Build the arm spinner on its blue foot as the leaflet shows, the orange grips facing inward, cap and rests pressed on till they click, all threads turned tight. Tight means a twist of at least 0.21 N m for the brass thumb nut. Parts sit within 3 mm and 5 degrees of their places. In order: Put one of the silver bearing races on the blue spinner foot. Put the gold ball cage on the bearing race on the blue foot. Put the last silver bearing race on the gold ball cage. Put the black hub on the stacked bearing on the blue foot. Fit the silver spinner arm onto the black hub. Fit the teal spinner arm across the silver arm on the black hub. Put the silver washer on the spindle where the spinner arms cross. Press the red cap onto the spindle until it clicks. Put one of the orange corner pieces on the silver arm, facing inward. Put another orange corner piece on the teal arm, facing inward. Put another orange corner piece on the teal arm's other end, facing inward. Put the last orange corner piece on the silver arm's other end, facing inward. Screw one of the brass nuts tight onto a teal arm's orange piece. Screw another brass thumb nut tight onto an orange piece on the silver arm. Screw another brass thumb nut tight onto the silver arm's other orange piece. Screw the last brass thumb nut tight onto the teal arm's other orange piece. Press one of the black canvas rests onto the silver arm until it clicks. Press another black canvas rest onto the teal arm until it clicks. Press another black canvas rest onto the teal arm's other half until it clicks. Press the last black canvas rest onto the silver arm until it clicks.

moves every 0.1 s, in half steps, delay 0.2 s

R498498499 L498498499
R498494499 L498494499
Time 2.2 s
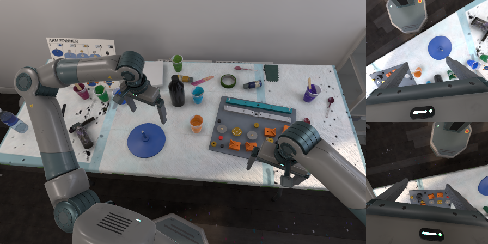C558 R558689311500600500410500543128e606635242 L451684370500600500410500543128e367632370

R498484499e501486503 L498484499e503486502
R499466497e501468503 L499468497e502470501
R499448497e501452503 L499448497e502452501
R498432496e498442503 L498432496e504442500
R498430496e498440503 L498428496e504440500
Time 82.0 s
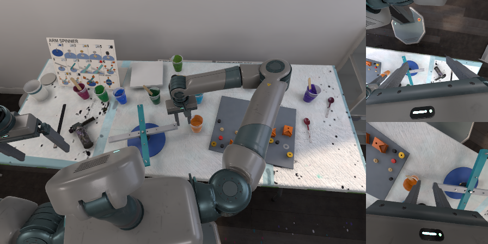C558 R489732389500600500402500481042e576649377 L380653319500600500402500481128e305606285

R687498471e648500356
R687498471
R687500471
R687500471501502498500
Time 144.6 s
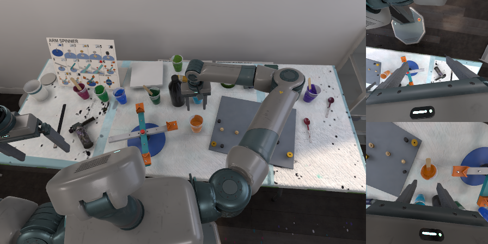C558 R505732409499600501400500496067e584654371 L380653319500600500402500481128e305606284

R683500462498512499500e611500375
R683498462498512499500e602498372
R683498462498512499500e592498369
R683498462499512497500e580498369
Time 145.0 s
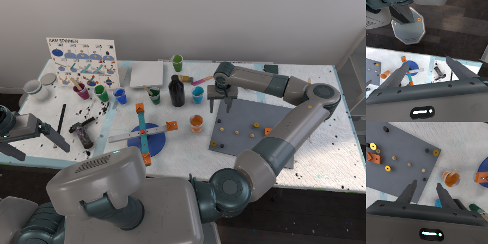C558 R533732404499600500400499503067e603653351 L380653319500600500402500481128e305606284

R683502462501512498500e569500371
R681508461501514498500
R676526462500512500500
R663552464498512499500
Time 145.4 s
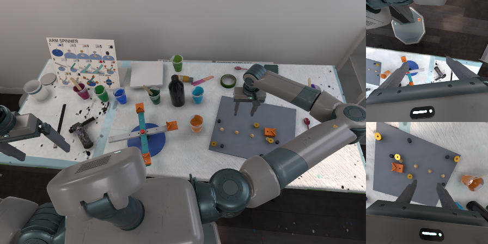C558 R561732399500600500400499509067e616653330 L380653319500600500402500481128e305606284

R641578470499510497500
R608598475
R575604484
R543598491501502498500
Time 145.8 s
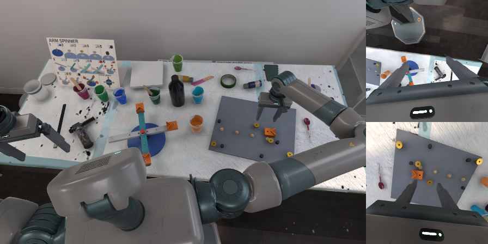C558 R586741394499600499401499515067e620654318 L380653319500600500402500481128e305606284

R523582493
R509562496
R505542496
hold
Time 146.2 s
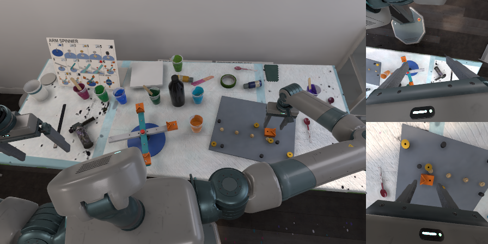C558 R593756393500600499401500517067e620656319 L380653319500600500402500481128e305606284

R499508497
hold
hold
R498498499
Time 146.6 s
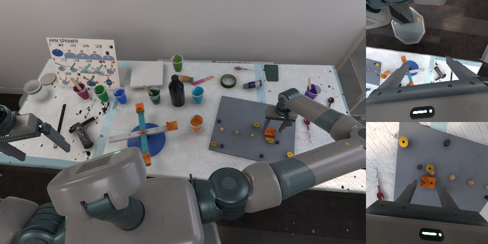C558 R594760392500600500401500517067e620656320 L380653319500600500402500481128e305606285

hold
hold
hold
R496498500
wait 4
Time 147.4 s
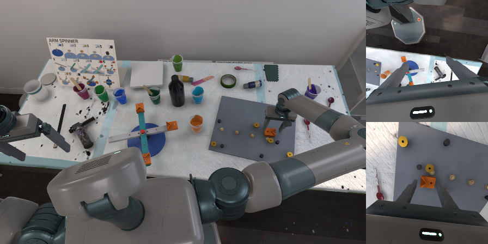C558 R593760393500600500401500517067e620657320 L380653319500600500402500481128e305606284

R497514498
R495532497
R495542497
R497538498
R499526497
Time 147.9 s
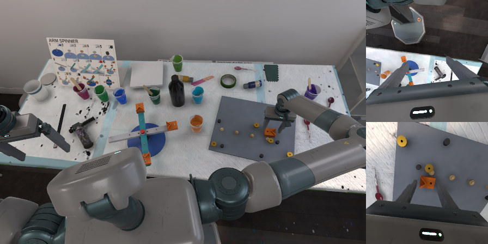C558 R593763392500600500401500517067e619657322 L380653319500600500402500481128e305606284

hold
hold
hold
hold
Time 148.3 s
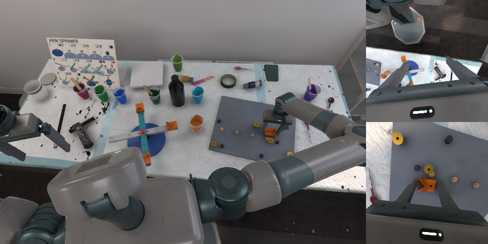C558 R593767392500600500401500517067e619658323 L380653319500600500402500481128e305606284

R498498499500500500460
R498498499500500500460
R497498498500500500460
R498498499500500500490
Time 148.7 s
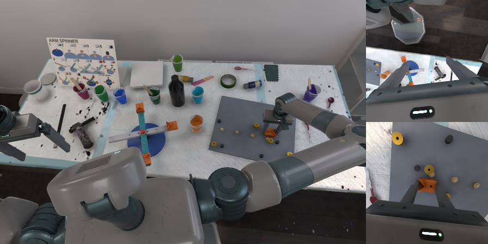C558 R593767392500600500401500517053e619658323 L380653319500600500402500481128e305606284

R499496497500500500490
R499484497500500500490
R499468497
R497438498
R493410496
R476378493
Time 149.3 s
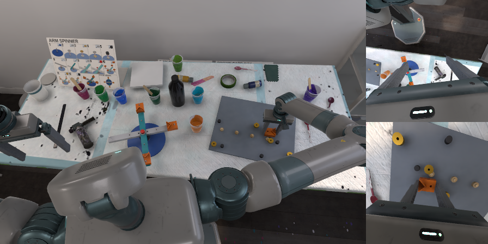C558 R593765392500600500401500517053e619658321 L380653319500600500402500481128e305606284

R454358487500498500500
R422356479500496500500
R388372469500492500500
R358406460499492502500
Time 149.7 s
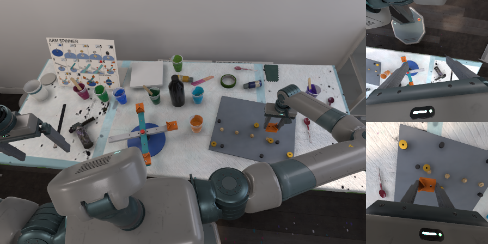C558 R589747392500600500401500516053e621654316 L381653319500600500402500481128e305606285

R338438455497490501500
R326468453497490501500e476498576 Le499502502
R319484453497488501500e466498596
R318494455499488502500e453496614
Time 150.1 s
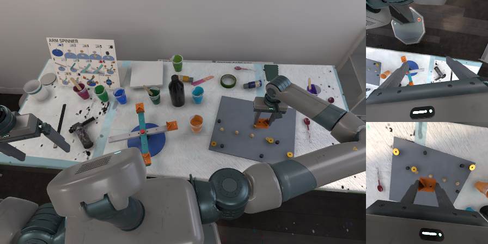C558 R568733386500600501401500512053e619654321 L380653319500600500402500481128e305606285

R315496455499488502500
R316498458499488502500
R314500461499488502500
R312500465499488502500e382508663
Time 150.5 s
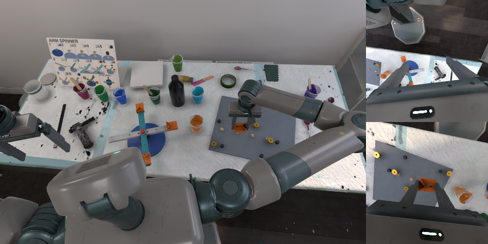C558 R541732380501600500400501506053e611654339 L380653319500600500402500481128e305606285

R312500468499490502500e364506663
R311498469499490502500
R314498473499490502500
R313498478499488502500
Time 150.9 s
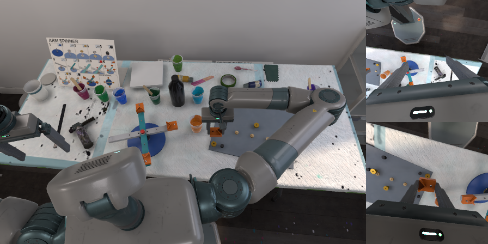C558 R512732375501600500400501500053e592655364 L380653319500600500402500481128e306606285

R315498483499488502500
R313500489501488503500e305510598
R313498494501488503500e303504581
R312498500501488503500
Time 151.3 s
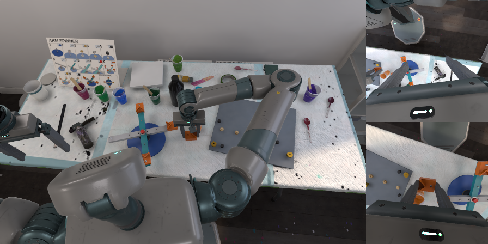C558 R483732372501600500400501494053e563656384 L380653319500600500402500481128e306606285

R313498505501490503500
R316498512501490503500
R316498516502490501500
R318498520502488501500
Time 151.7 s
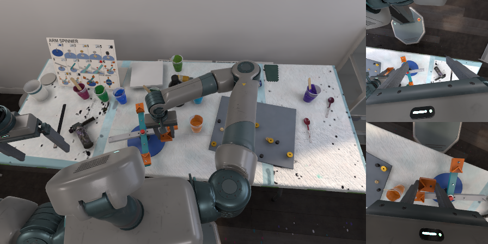C558 R454732372501600499401501489053e532657393 L380653319500600500402500481128e305606285

R316498524502488504500e328502496
R320500526502490504500e334500485
R325502524502492504500
R340508523
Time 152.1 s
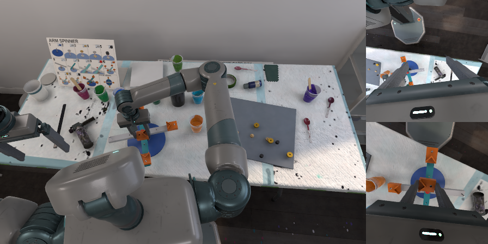C558 R426732375501600499402501483053e505658393 L380653319500600500402500481128e305606285

R358514520
R385524518
R410532514
R442536512502498501500
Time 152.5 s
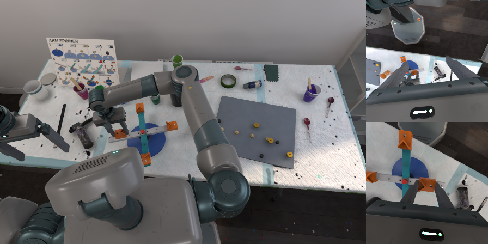C558 R403733377501600499402501480053e487659389 L380653319500600500402500481128e306606285

R469534509
R488524505
hold
hold
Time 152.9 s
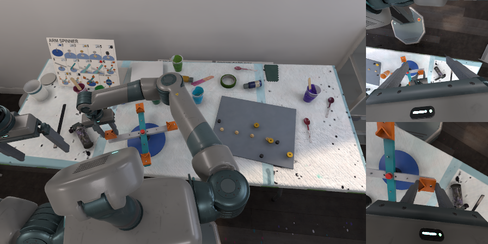C558 R391739379501600500402501479053e475663384 L380653319500600500402500481128e306606285

hold
R503498499
hold
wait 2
R505498499
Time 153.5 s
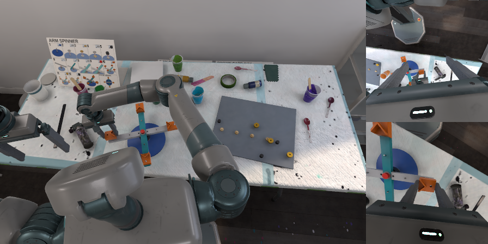C558 R391740380501600500402501479053e475664384 L380653319500600500402500481128e306606285

hold
R505498499
hold
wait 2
R504498498
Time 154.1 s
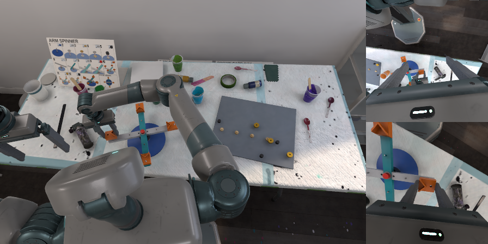C558 R391740380501600500402501479053e475664385 L380653319500600500402500481128e306606285

R504502498
R505506499499502502500
R504510498
R504512498
R502512497
R503514499
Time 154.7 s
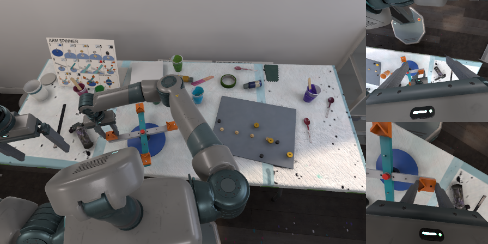C558 R391742380500600499402500480053e476664385 L380653319500600500402500481128e306606285

R503514499
R503514499
R503516499e495502497
R503514499e495502497
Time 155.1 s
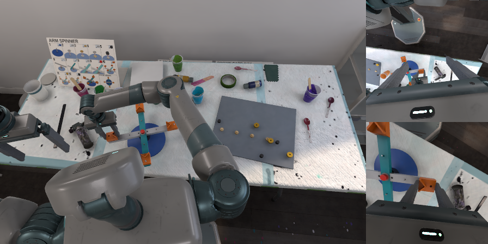C558 R391744379500600499402500480053e476666385 L380653319500600500402500481128e306606285

R503514499503500499500
R504512498
R502510497
R504508498
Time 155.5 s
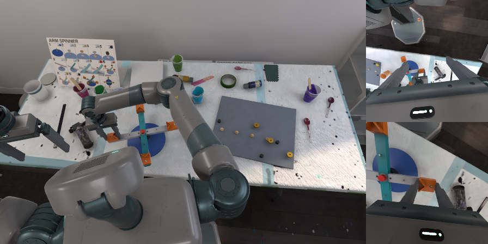C558 R391747380500600500402500480053e476667384 L380653319500600500402500481128e306606285

hold
hold
R503498499
hold
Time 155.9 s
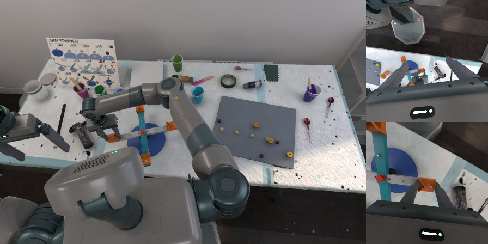C558 R391748379500600500402500480053e475667384 L380653319500600500402500481128e306606285

hold
R503498499500500500513
hold
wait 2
R502490497
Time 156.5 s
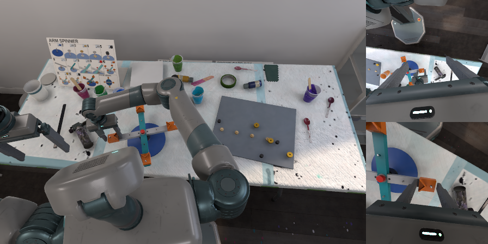C558 R392748380500600500402500480066e475667384 L380653319500600500402500481128e306606285

R502478497
R508458498
R518436501
R549424504500498500475
R593422508500496500500
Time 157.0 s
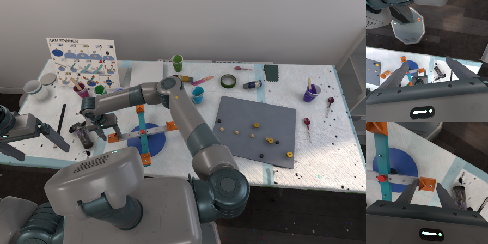C558 R392745379500600500402500480066e477665385 L380653319500600500402500481128e306606285

R638438514500490500500e631462543
R666456517497484501500e661468542
R682474519498478499500
R686488520498474499500
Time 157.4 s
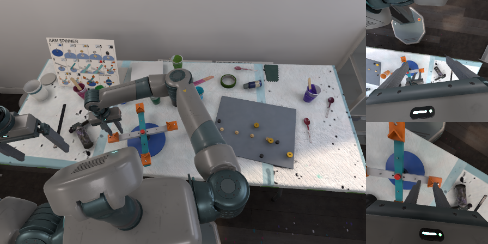C558 R405734381500600501403500477041e493658391 L380653319500600500402500481128e306605285

R687494518498470499500
R687498518498468499500
R689500519499468497500e683494485
R689500519499468497500e679488473
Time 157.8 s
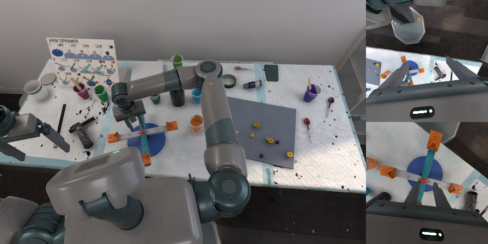C558 R433732385499600501407499464041e522657394 L380653319500600500402500481128e306606284

R689500519499468497500e681484461
R687500518498468499500
R687500518498468499500
R687498518498468499500
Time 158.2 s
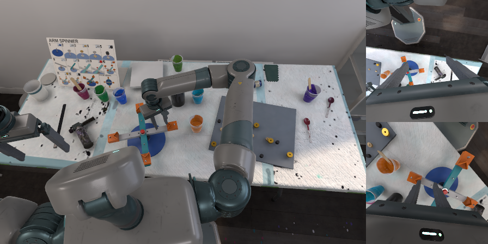C558 R462732388499600501414500448041e550655389 L380653319500600500402500481128e305606284

R687498518501468498500
R687498518501468498500e656490402
R686500520501468498500e644490395
R686498520499468497500e636488388
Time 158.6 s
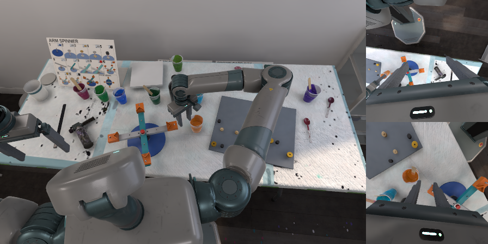C558 R490732392499600500424499434041e577654376 L380653319500600500402500481128e305606284

R684500519499468497500e625492383
R684498519501468498500
R684498519501468498500
R686498520501468498500
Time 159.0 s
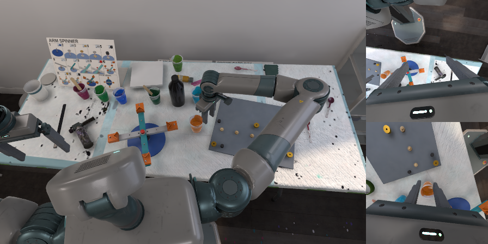C558 R519732395499600500437500423041e598653358 L380653319500600500402500481128e305606284

R684504519501468498500
R683514518501468498500
R674536517501470498500
R660564516499474497500
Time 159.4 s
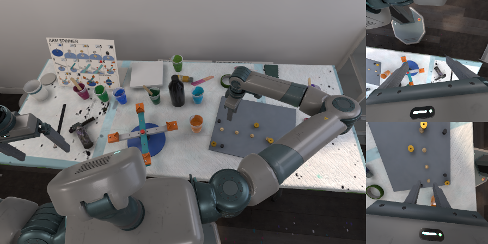C558 R547732399499600500451500413041e611653340 L380653319500600500402500481128e305606284

R632590513501480498500e520508463
R597608509501486498500e505512487
R562610504e497514505
R534602502e492522514
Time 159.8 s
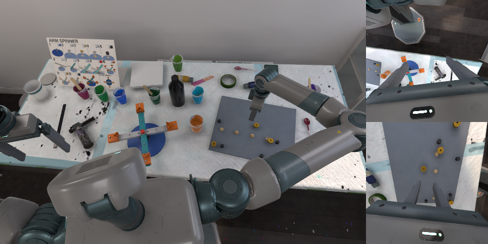C558 R571742402499600499463499407041e615655332 L380653319500600500402500481128e305606285

R516584500
R505562499
R501540498
R499522497
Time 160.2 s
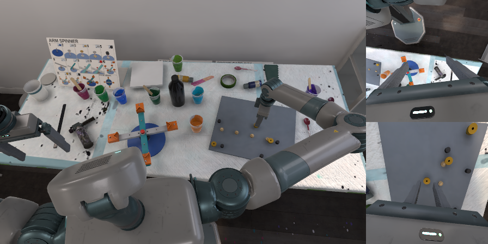C558 R577758402500600500465500406041e614658333 L380653319500600500402500481128e305606285

hold
hold
hold
hold
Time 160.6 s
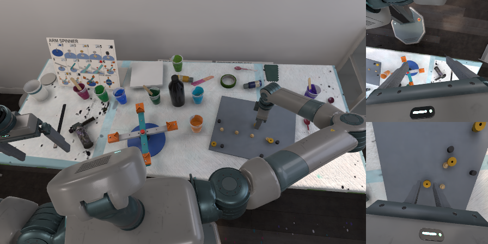C558 R577762402500600500465500406041e614659334 L380653319500600500402500481128e305606285

hold
hold
R494496499
hold
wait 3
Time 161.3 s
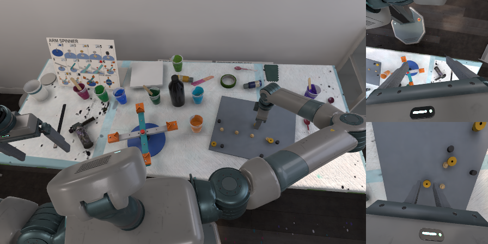C558 R577762402500600500465500406041e614659334 L380653319500600500402500481128e305606285

R499508497
R501518498
R501524498
R500522500
R498514499
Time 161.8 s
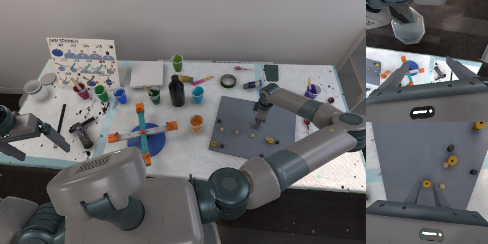C558 R577764402500600500465500406041e613660335 L380653319500600500402500481128e305606285

hold
hold
hold
hold
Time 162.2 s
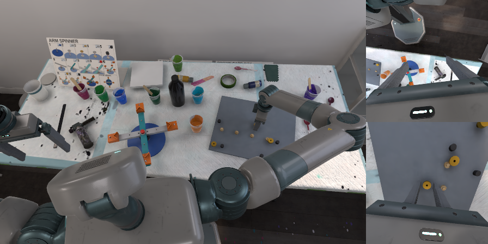C558 R577766402500600500465500406041e613660335 L380653319500600500402500481128e305606285

R498498499500500500460
hold
R499498497
hold
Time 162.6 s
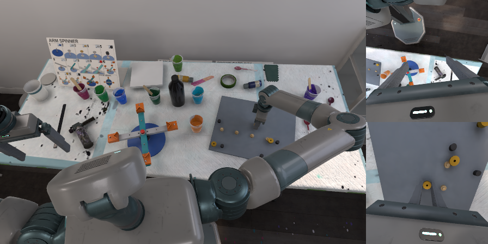C558 R577766403500600500465500406026e613660336 L380653319500600500402500481128e305606285

R501490498
R501478498
R498456499
R497430498
R486400501500496500500
R470370503500486500500
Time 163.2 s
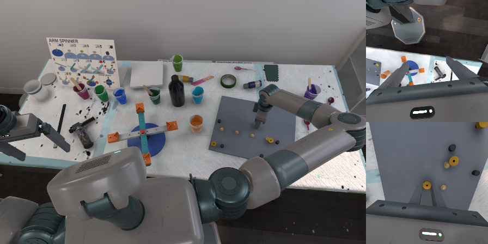C558 R577763403500600500465500406026e614659334 L380653319500600500402500481128e305606285

R439360508498468499500
R406366514498446499500e483470541
R373392518498428499500
R347424523498416499500
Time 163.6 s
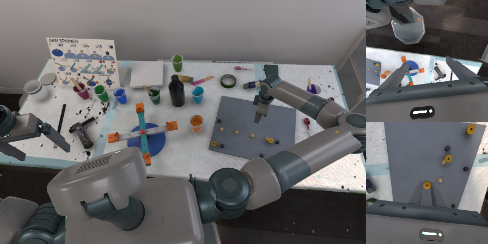C558 R571744403500600501474500403026e614655334 L380653319500600500402500481128e305606285

R331454526500410500500
R324476526500406500500
R321488527500404500500e410496621
R320496526500404500500e397492623
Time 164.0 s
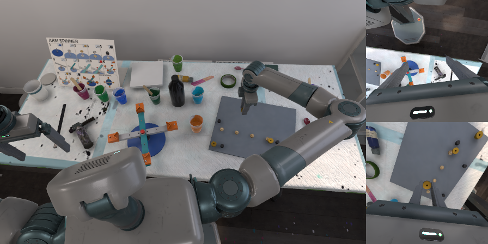C558 R549733407500600500517500402026e605653349 L380653319500600500402500481128e305606285

R320498526501404503500
R319498527501406503500
R320498526501406503500
R319498527502406501500
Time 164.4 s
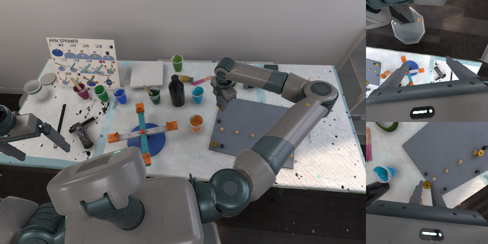C558 R521732412500600500564499423026e589652367 L380653319500600500402500481128e305606285

R320498526502404501500e351498595
R321496527502404501500
R321496527502404501500
R321496527502404501500
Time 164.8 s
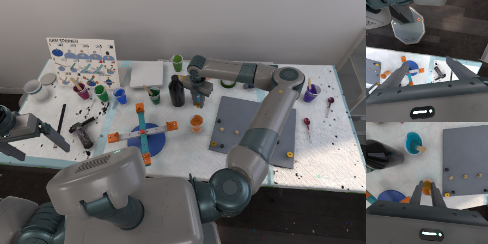C558 R493732416500600500593500464026e566652382 L380653319500600500402500481128e305606284

R320498528502404501500
R320498528502404501500e325506545
R323500528501410503500e323508532 Le500506504
R326500527501416503500e323508520
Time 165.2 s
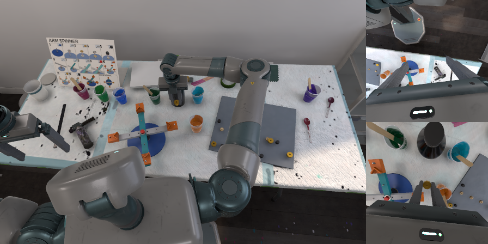C558 R469732420501600500600499508026e547653390 L380653319500600500402500481128e305606284

R337502524502432501500 Le499496502
R352506522502450501500
R375512519503468502500e362518493
R398514516e381516490
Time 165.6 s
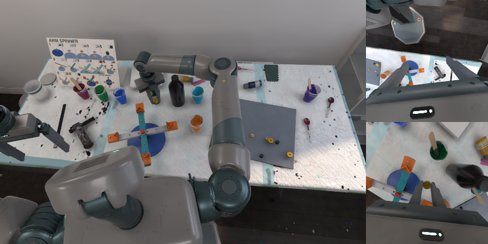C558 R439732425501600499583500555026e514655394 L380653319500600500402500481128e305605284

R425518513
R451524508502498501500
R474520505
hold
